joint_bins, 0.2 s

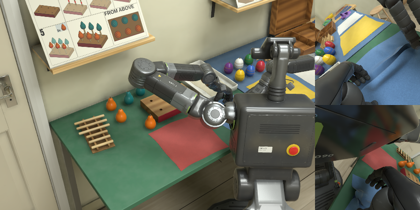R joints 121 26 -85 133 120 -54 -20, 241 25 73, -1 1 -100, -56 83 1, 60, tips 15 9 125, 21 84 126, 4 85 125, -13 85 122, -27 87 110. L joints -31 118 51 141 95 -42 17, 367 139 20, -7 2 -100, -51 86 5, 50, tips 15 -14 124, 21 -79 125, 4 -80 125, -12 -79 122, -28 -82 110. Torso joints 109. Base. Camera -971 414 1083, 78 2 -62, 2 -100 0

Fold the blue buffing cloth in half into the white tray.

128 128 128 128 128 128 128 161 128 128 128 128 128 128 128 128 128 128 128 128 128 128 128 127 128 127 128 127 129 128 131 128 128 128 128 128 128 128 128 128 128 128 128 128 128 128 128 128 128 128
